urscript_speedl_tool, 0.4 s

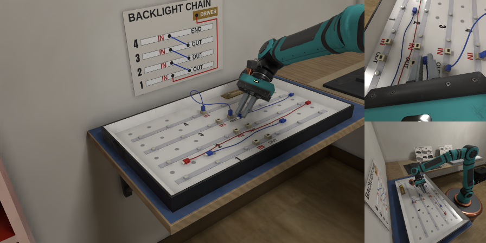R 159 491 927, -55 66 -52, -78 -18 59, 12. Camera 554, -3 48 88, 100 7 0

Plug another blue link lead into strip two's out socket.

speedl(in_tool([0.016, -0.013, -0.010, -0.34, -0.24, -0.56]), a=5)
rq_move(255)
